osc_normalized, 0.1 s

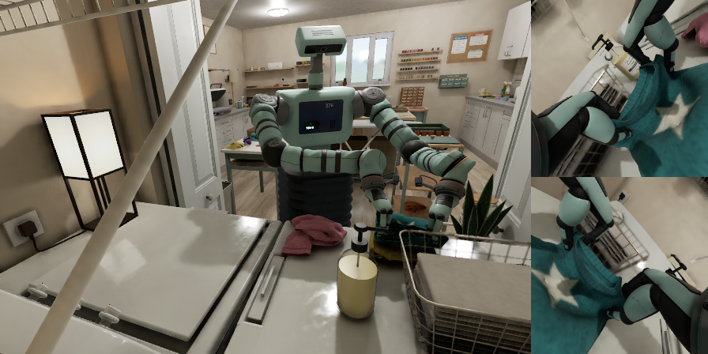R 587 -3 74, 19 -5 -98, 95 -23 19, 3, tips 12 26 105, 18 41 105, 4 41 106. L 642 99 74, 16 -14 -98, -67 71 -21, 0, tips 13 -29 105, 19 -40 105, 6 -40 105. Base. Camera 1133 -371 470, -93 11 -35, 14 99 -6

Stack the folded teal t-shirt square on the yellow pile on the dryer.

[0.005, -0.002, -0.036, -0.006, -0.011, -0.001, 1.00, 0.000, 0.000, 0.000, 0.000, 0.000, 0.000, 0.000, 0.000, 0.000, 0.004, -0.001, -0.036, -0.007, -0.011, 0.001, 1.00, 0.000, 0.000, 0.000, 0.000, 0.000, 0.000, 0.000, 0.000, 0.000, 0.000, 0.000, 0.000]
